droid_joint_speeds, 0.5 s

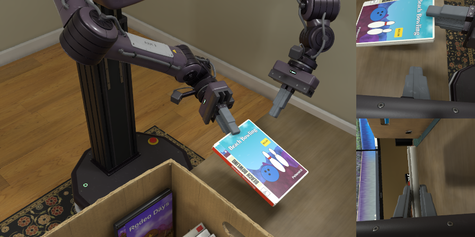R joints 75 24 -120 100 -12 -97 42, 559 -107 152, 90 -34 -26, -28 0 -96, 13. L joints 79 29 -94 69 -49 26 -136, 589 22 158, 0 -67 -74, -100 0 0, 0. Torso joints 743. Camera 1002 -741 828, -54 55 -64, 71 70 0

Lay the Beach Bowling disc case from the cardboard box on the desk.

[0.01, 0.00, 0.00, 0.01, 0.04, 0.00, -0.04, 1.00, 0.01, 0.00, -0.01, 0.00, 0.00, 0.01, 0.01, 1.00, -0.088]
